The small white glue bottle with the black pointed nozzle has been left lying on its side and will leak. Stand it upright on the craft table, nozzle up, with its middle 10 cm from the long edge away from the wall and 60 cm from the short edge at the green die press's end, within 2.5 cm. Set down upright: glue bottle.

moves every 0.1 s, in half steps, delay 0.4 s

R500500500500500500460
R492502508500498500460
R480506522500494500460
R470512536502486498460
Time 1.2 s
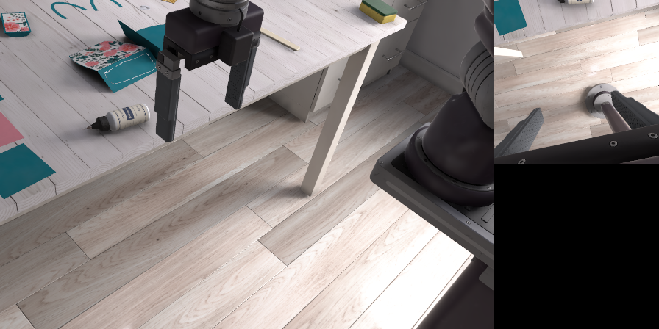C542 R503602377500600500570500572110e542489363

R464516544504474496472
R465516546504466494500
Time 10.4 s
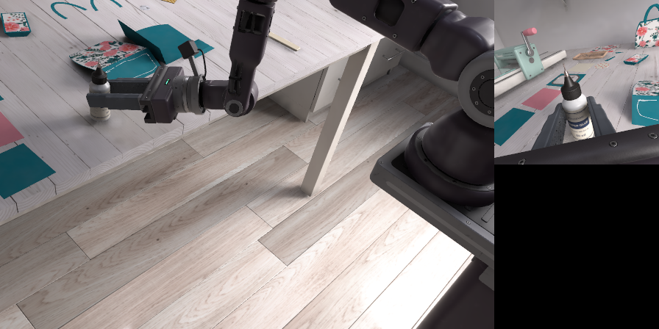C542 R456639432405526515515500599034e523559421

hold
R500506500500500498530
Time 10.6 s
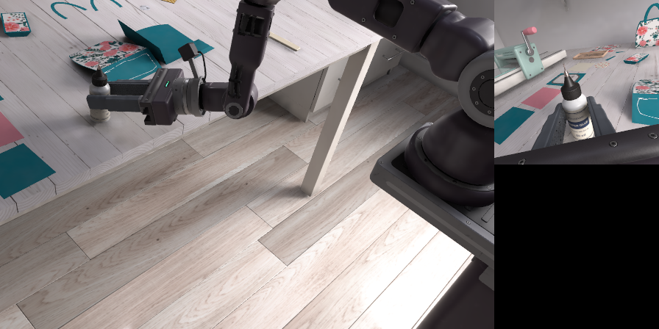C542 R456639432405526515515500599034e523559421

hold
hold
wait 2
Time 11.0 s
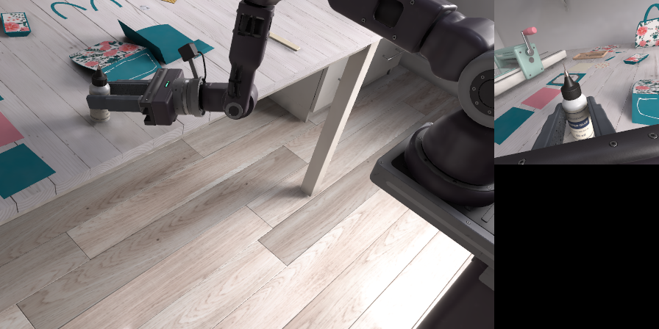C542 R456639432405526515515500599034e523559421

hold
R510496500
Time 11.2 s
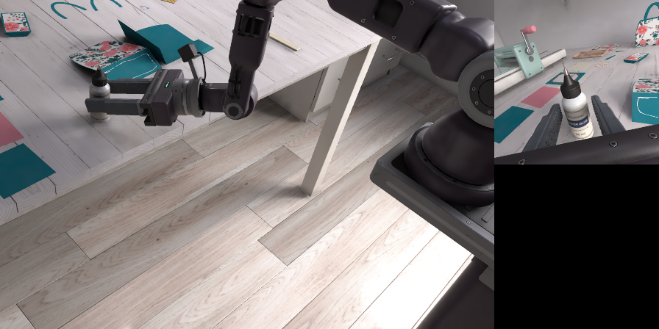C542 R456640432405527515515500599064e523559421

R524490496
R544480494
R564464491
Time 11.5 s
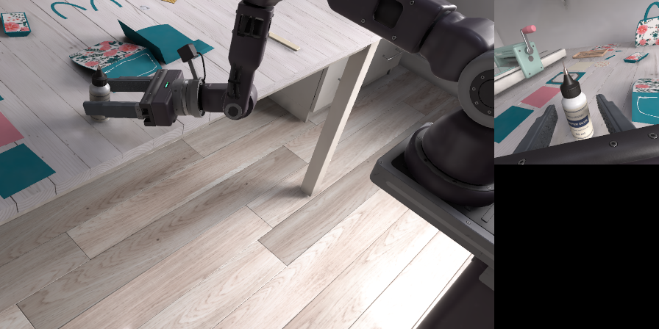C542 R456640432405527515515500599064e523559421

R572448489
R570432489
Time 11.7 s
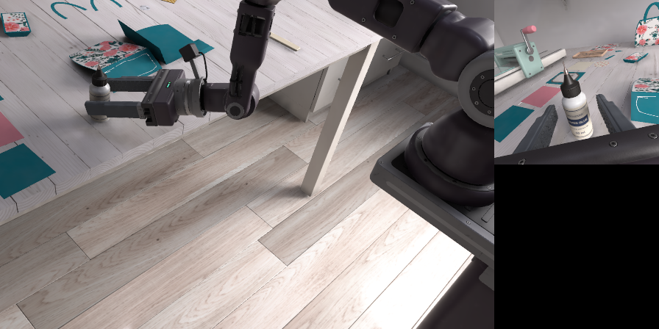C542 R458639431405527515516500599064e524558422

R556430491
R536442494
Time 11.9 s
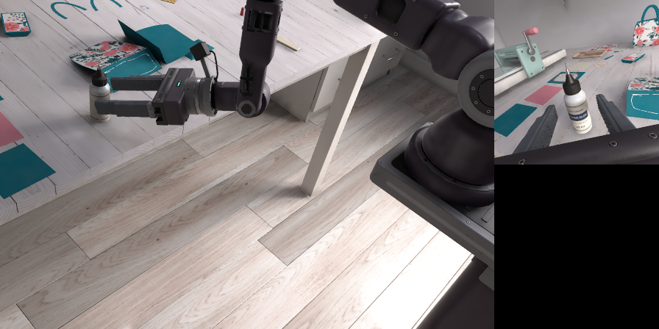C542 R465636430405527515516500599064e526555424

R518462498
R506480500
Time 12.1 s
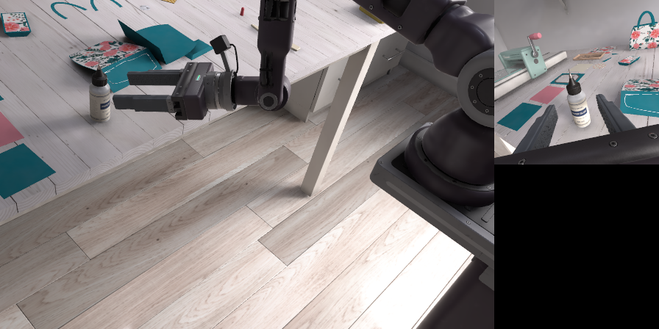C542 R472629429405528515516500599064e529548425

hold
hold
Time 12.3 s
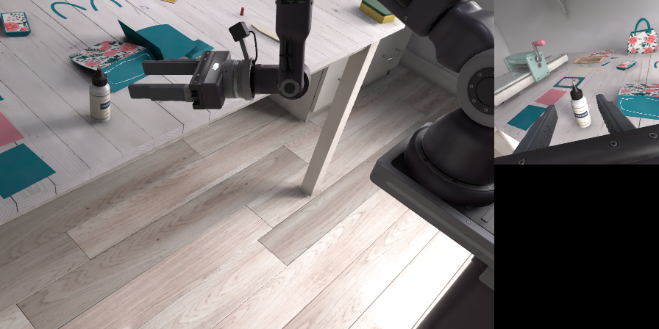C542 R476623428405528515516500599064e531542426

hold
hold
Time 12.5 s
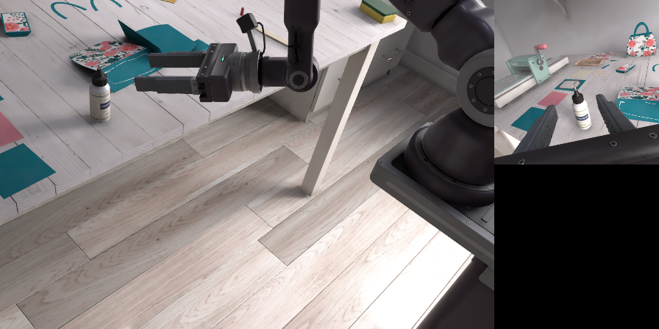C542 R477620428405527515516500599064e532540426

hold
hold
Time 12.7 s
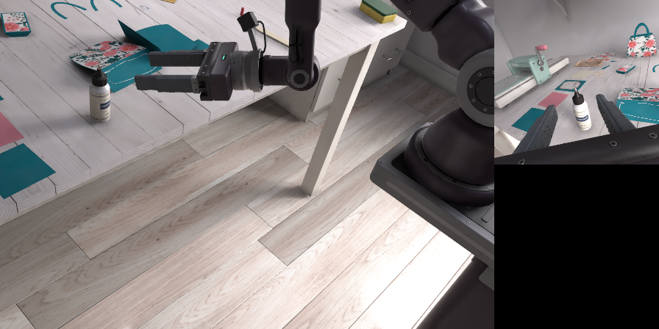C542 R477620428405527515516500599064e532540426

hold
hold
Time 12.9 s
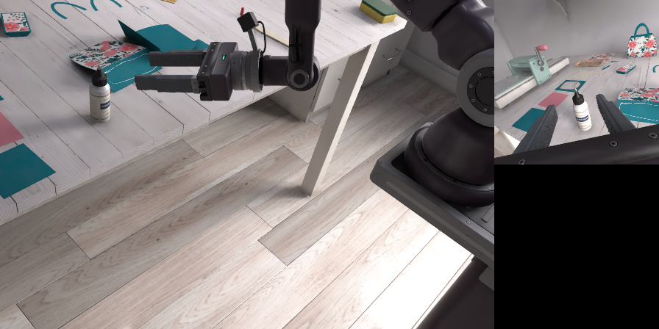C542 R477620428405527515516500599064e532540426

hold
hold
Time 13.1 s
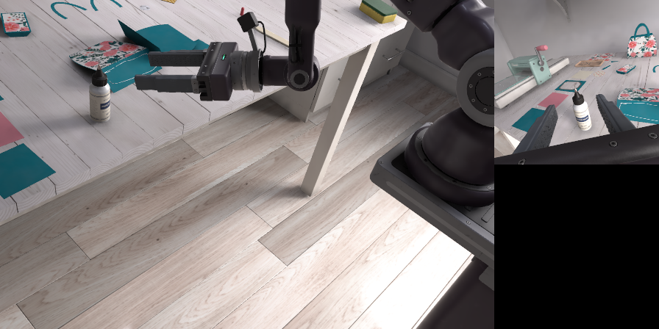C542 R477620428405527515515500599064e532540426

hold
hold
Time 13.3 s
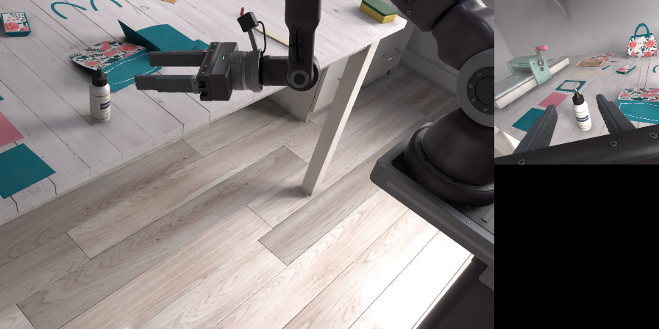C542 R477620428405527515515500599064e532540426

done
